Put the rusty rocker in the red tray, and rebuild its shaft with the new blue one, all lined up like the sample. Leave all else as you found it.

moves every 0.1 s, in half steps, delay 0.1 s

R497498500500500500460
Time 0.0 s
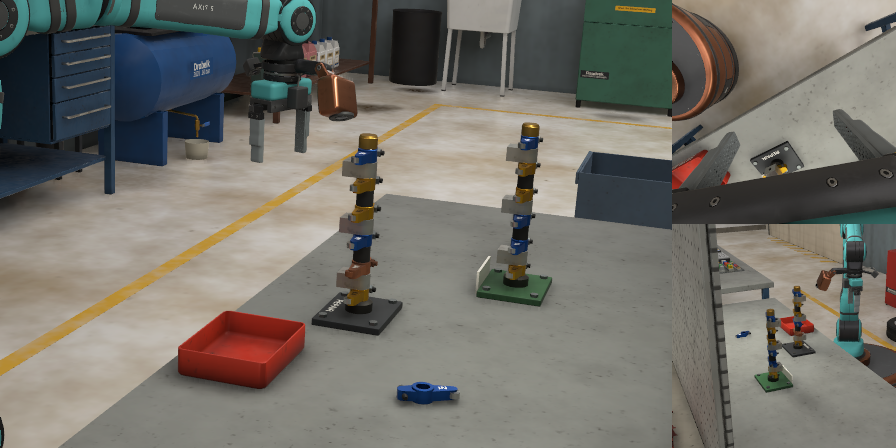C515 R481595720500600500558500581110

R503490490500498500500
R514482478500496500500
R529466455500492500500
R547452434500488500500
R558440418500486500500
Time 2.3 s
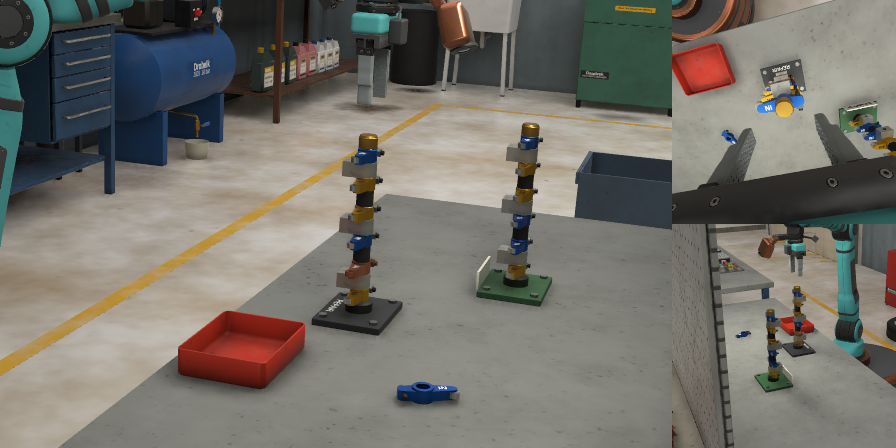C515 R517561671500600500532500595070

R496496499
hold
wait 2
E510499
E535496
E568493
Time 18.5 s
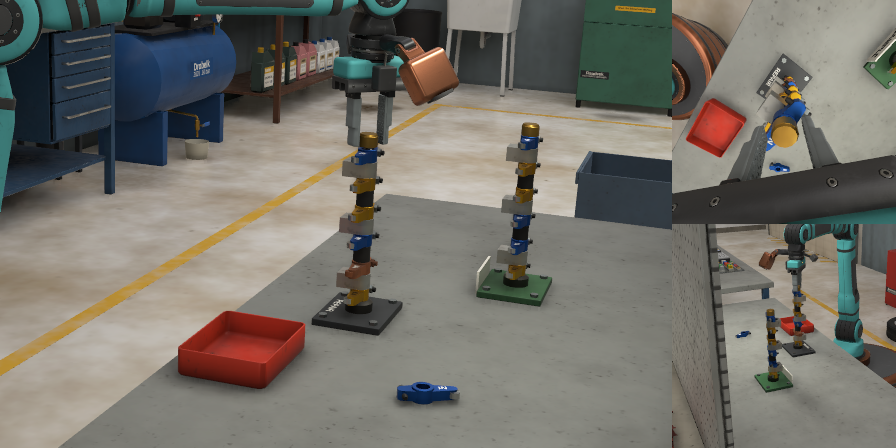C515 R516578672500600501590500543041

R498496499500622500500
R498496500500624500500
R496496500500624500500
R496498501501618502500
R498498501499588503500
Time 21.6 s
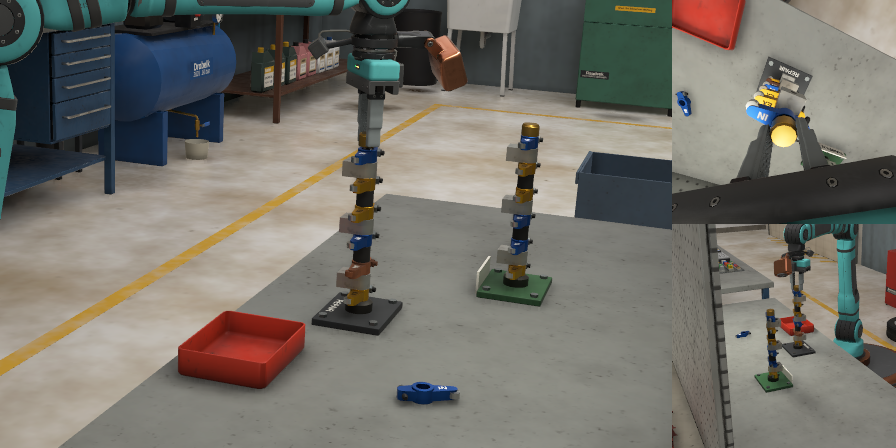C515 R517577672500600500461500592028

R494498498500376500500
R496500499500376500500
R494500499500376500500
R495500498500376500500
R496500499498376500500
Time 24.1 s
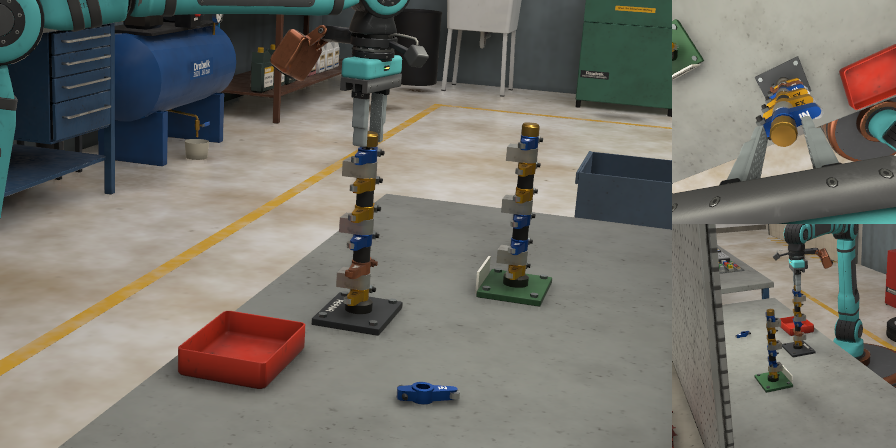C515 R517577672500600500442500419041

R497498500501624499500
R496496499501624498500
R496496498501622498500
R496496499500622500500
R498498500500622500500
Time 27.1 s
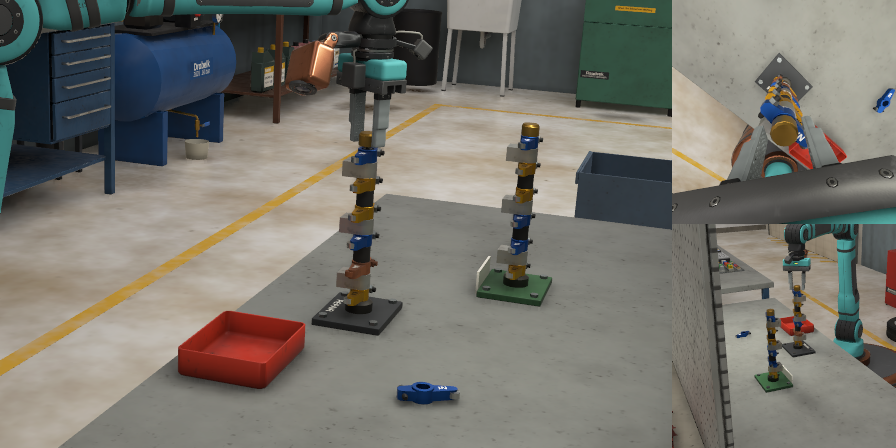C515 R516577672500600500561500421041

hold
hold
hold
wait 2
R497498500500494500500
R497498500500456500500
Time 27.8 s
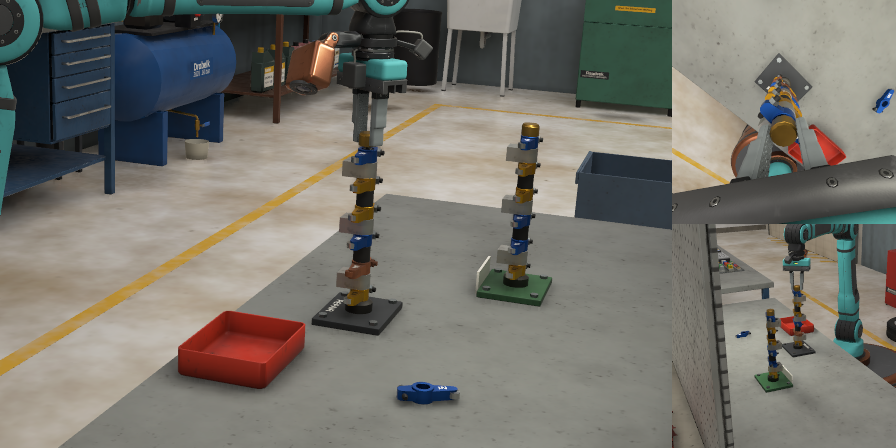C515 R517577672500600500561500421028

R497498500500414500500
R497498500500384500500
R496498501500376500500
R496498500500376500500
R496498501500376500500
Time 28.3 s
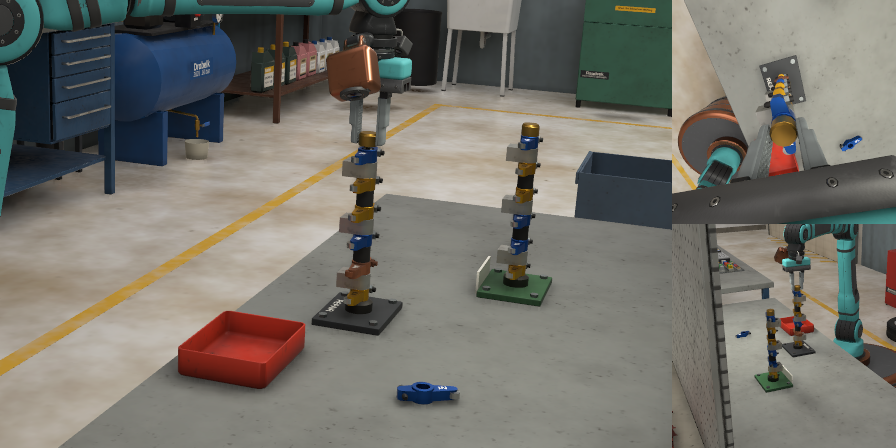C515 R517577672500600500597500475028

R496498500500376500500
R496498501500376500500
R496498501500376500500
R494498501500376500500
R494498500500376500500
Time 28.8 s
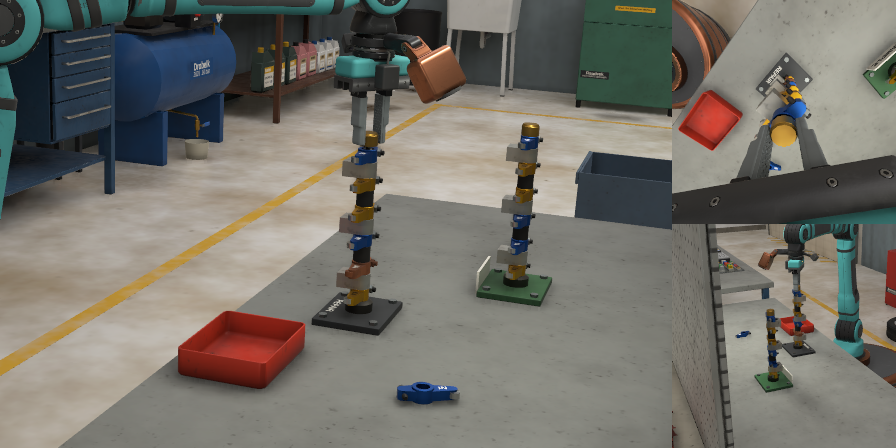C515 R517577672500600500573500568028

R493498500500374500500
R494498501500374500500
R494498499500376500500
R494498500500376500500
R494498499500376500500
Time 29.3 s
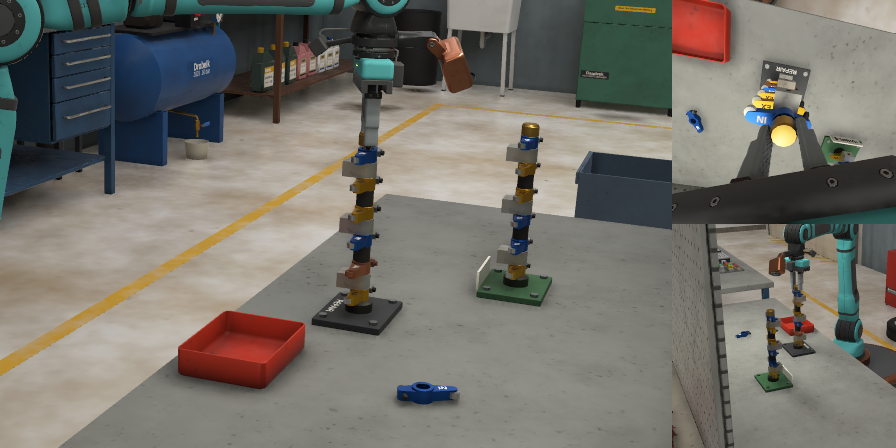C515 R517577672500600500481500598028

R494498500500376500500
R494498498500376500500
R493500498500376500500
R494500499500376500500
R495500498498376501500
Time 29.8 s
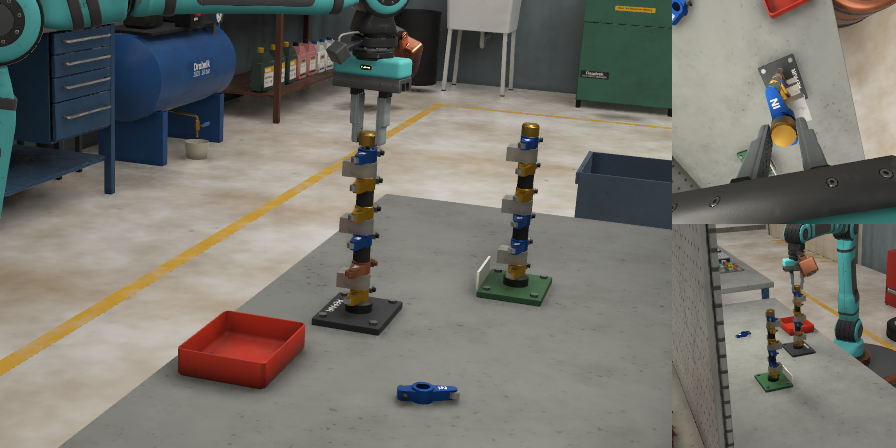C515 R517577672500600500407500536028

R495500497498376500500
R496500498498374500500
R497500497498374500500
R496500498498376499500
R497500498500376500500
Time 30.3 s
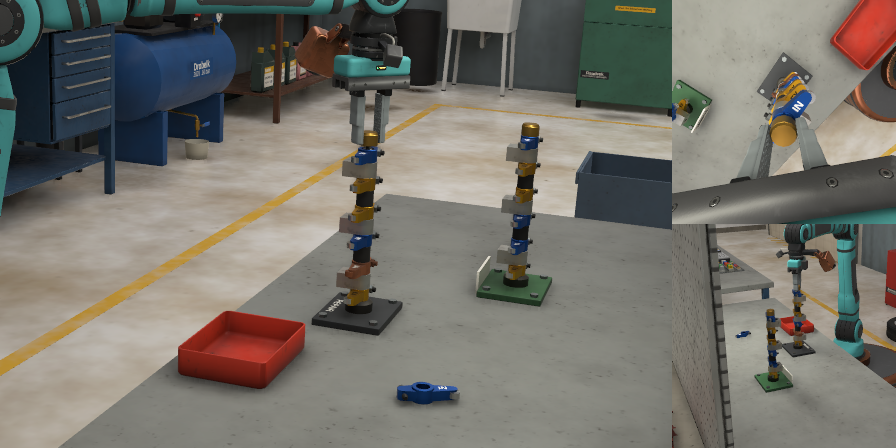C515 R517577672500600500420500440028

R496500498500376500500
R496500498500382500500
R497500499500410500500
R498500498500442500500
R496500500500472500500
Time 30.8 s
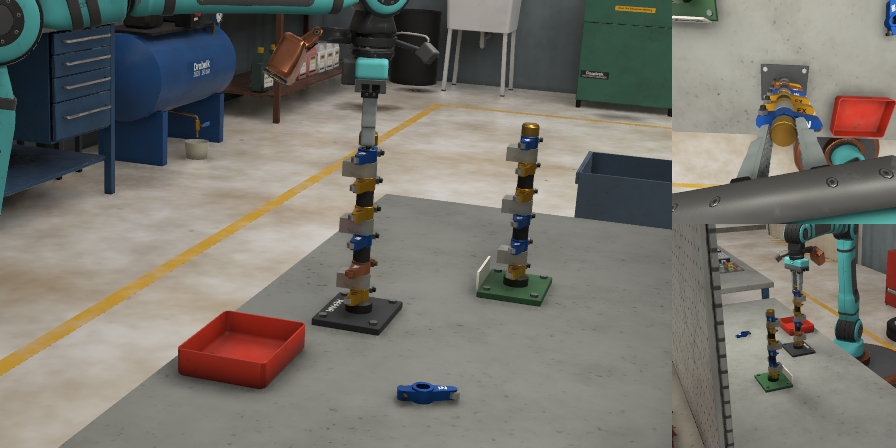C515 R516577672500600500501500400028

hold
hold
hold
R498498500500498500513
R498498500500506500500
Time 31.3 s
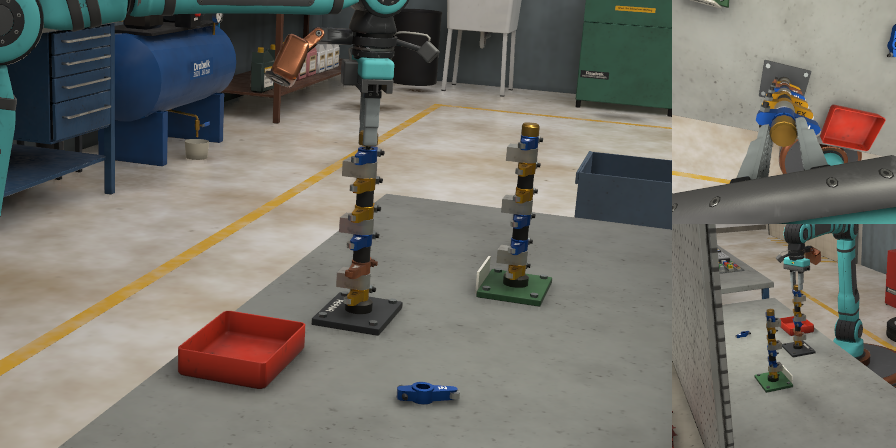C515 R516577672500600500513500401028

R496498499500544500500
R496496500500588500500
R496496498500614500500
R498496498500622500500
R497498499500624500500
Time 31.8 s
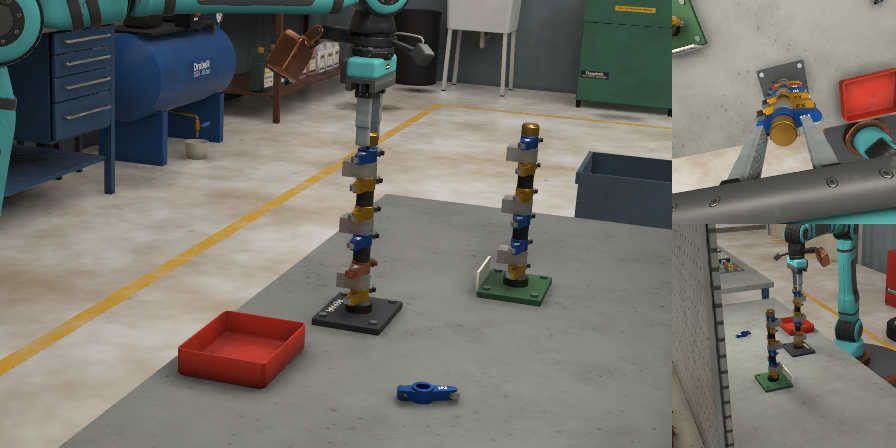C515 R516577672500600500459500409041

R497498499499624498500
R497498500500622497500
R497496500501622498500
R498496499503622499500
R498496500500624500500
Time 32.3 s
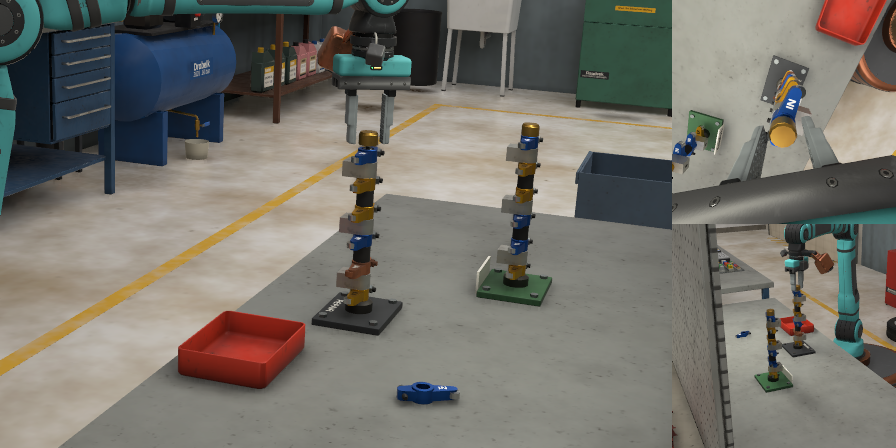C515 R516577672500600500401500486041

R496498500500624500500
R496498501500622498500
R496498500501622497500
R497496499501622497500
R497496500500624500500
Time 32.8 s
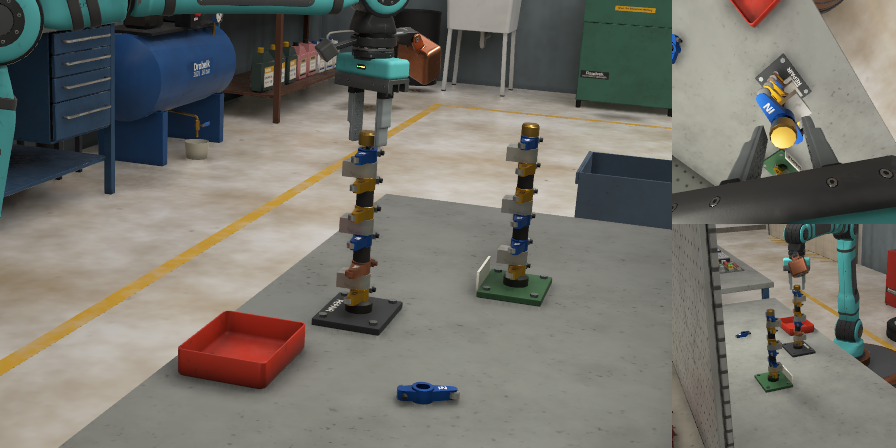C515 R516577672500600500436500577041

R497496501500624500500
R498498499500622500500
R496498499500622498500
R496498498500622500500
R496496499498624500500
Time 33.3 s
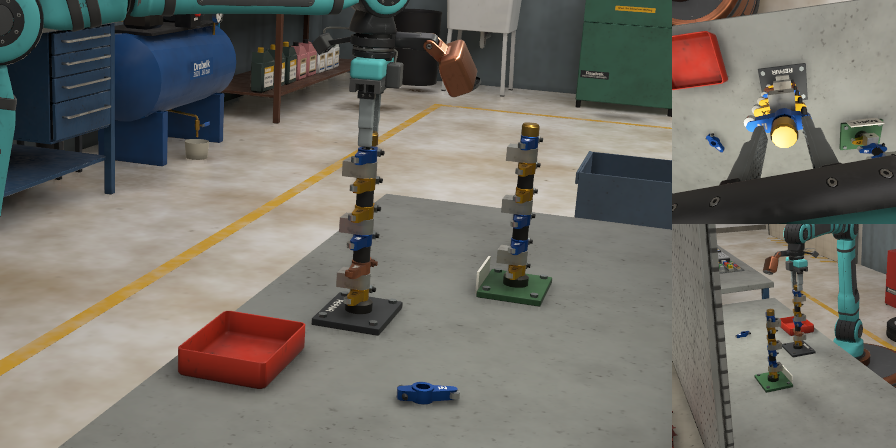C515 R517577672500600501531499595041

R497496499498624501500
R498496501499622498500
R497498500500622500500
R497498501500622500500
R498498499500624500500
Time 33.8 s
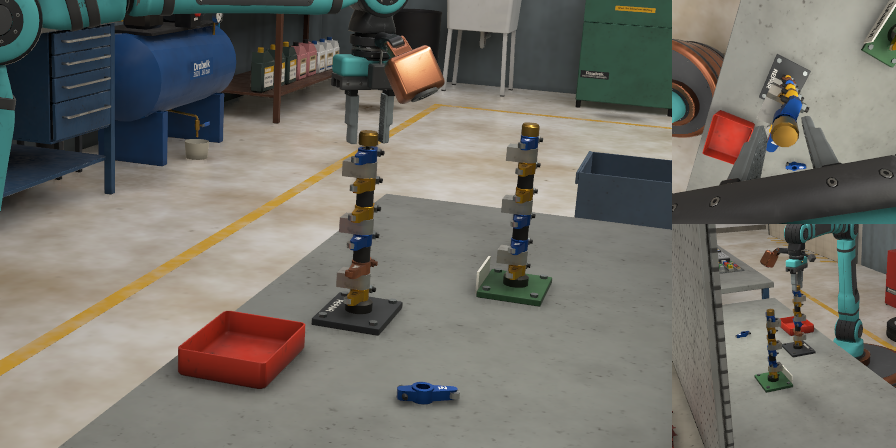C515 R516577672500600500597500525041

R498496500500624500500
R496496500500622500500
R496496499501616502500
R497498499501590502500
R497498500500558500500
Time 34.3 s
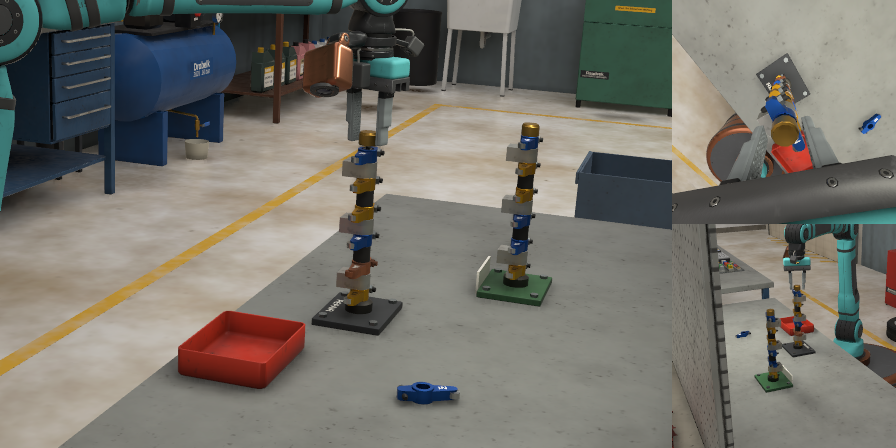C515 R516577672500600500574500433041

R497498500500526500500
hold
hold
R498496499500500500460
hold
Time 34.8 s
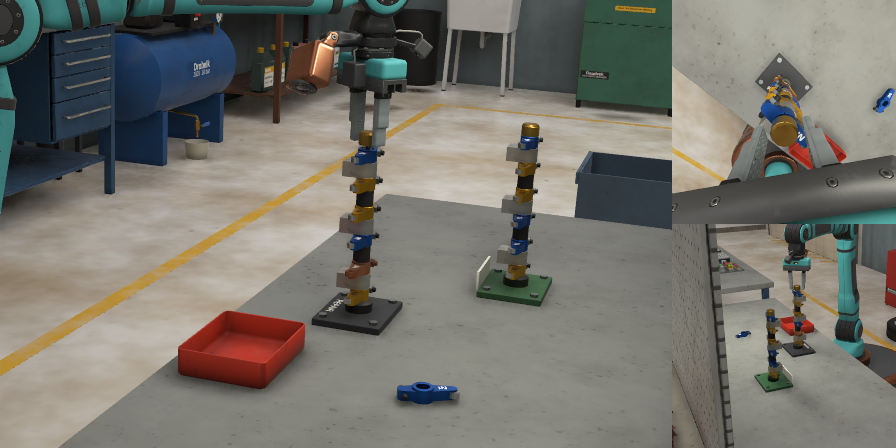C515 R516577672500600500561500421041

hold
hold
R497498500500492500500
R497498500500452500500
R497498500500410500500
R497498500500382500500
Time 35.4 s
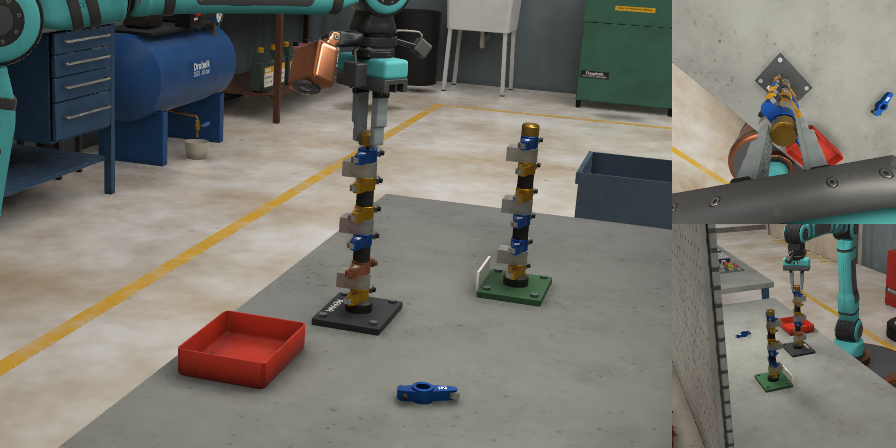C515 R517577672500600500569500427028

R496498501500374500500
R496498500500372500500
R496498501500372500500
R496498500500374500500
R496498501500374500500
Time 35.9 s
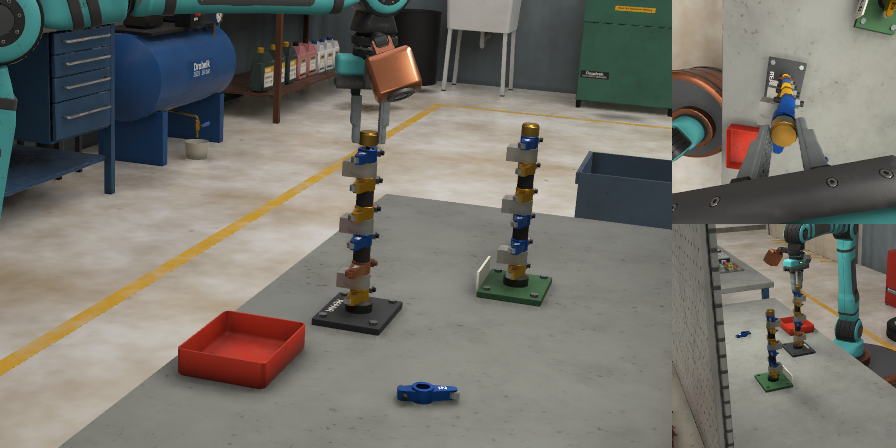C515 R517577672500600500598500519028

R496498500500372500500
R494498501500372500500
R494498500500372500500
R493498500500372500500
R494498500500372500500
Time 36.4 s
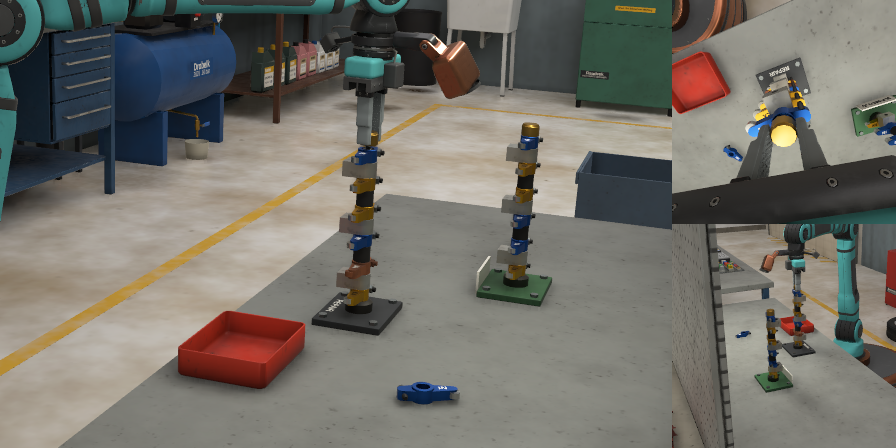C515 R517577672500600500533500594028

R494498499500374500500
R494498500500374500500
R494498498500372500500
R494498499500372500500
R494498498500372500500
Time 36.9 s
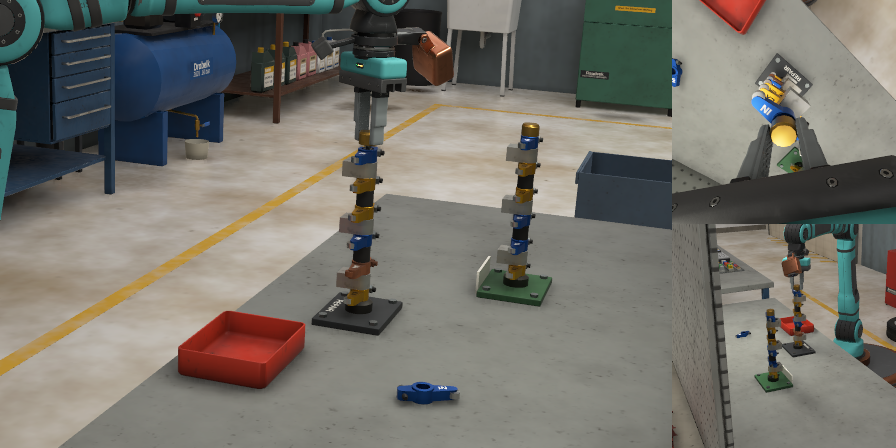C515 R517577672500600500436500576028

R494498499500374500500
R495500498500372500500
R495500497500372500500
R496500498498378500500
R496500497498408500500
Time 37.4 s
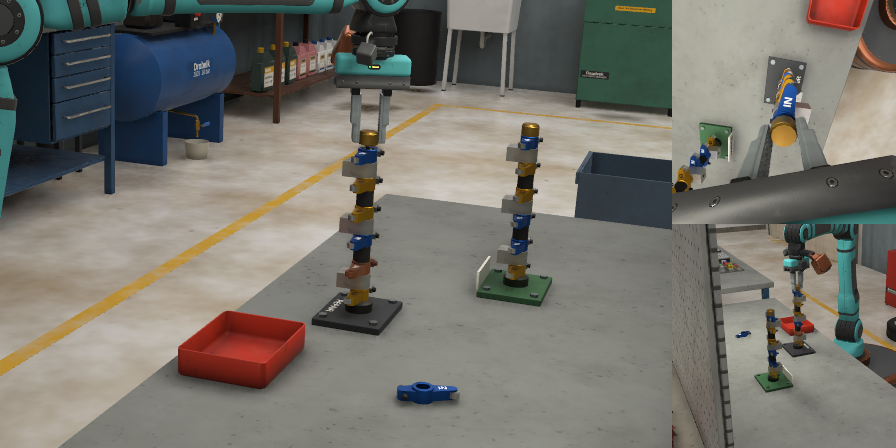C515 R517577672500600500402500482028

R496498499500442500500
R497494498500474500500
R497488498500490500500
hold
hold
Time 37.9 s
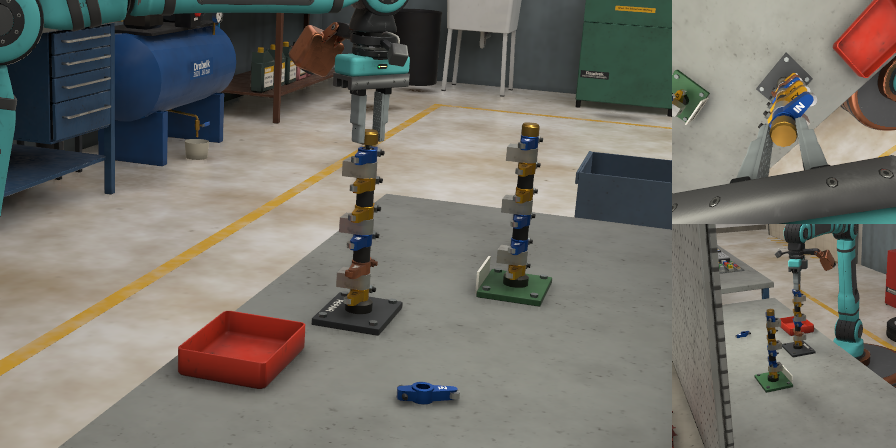C515 R517576672500600500420500440028

hold
R496496499 E501502
E511516
E529544
E552577
E573609
